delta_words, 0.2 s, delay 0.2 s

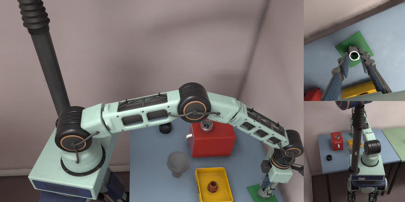R 436 997 545, 1 100 0, -7 0 -100, 29. Base. Camera 1049, 0 70 72, 100 0 0

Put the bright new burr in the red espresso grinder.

R up 6 ccw 1 close 28 B500500500
